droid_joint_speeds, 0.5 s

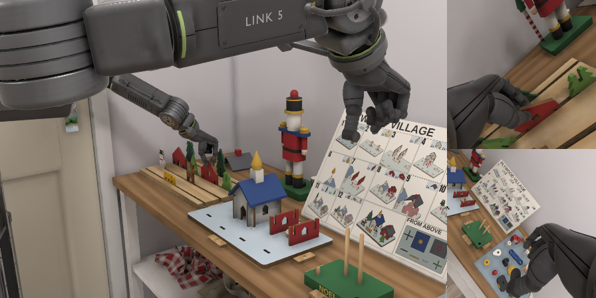R joints 63 82 -57 98 100 -63 -22, 501 -399 1118, 0 0 -100, 83 56 0, 24, tips 13 14 91, 14 65 91, 5 36 62, -9 34 55, -18 33 50. L joints 4 72 -38 97 20 -38 73, 441 457 836, 3 2 -100, -93 -36 -4, 1, tips 13 -31 104, 21 -44 106, 5 -45 105, -8 -34 53, -18 -33 48. Torso joints 816. Base. Camera 203 -954 1280, 19 94 -27, 98 -21 -4

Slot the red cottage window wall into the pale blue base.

[0.00, 0.00, 0.00, 0.00, 0.00, 0.00, 0.00, 0.69, 0.000, 0.000, 0.000, 0.000, 0.000, 0.000, 0.000, 0.000, 0.000, 0.000, 0.000, 0.000, 0.000, 0.000, 0.000, 0.00, 0.14, 0.04, 0.15, 0.10, -0.06, 0.02, 1.00, 0.000, 0.000, 0.000, 0.000, 0.000, 0.000, 0.000, 0.000, 0.000, 0.000, 0.000, -0.006, -0.001, 0.000, -0.006, 0.000, 0.000, 0.000, 0.000]
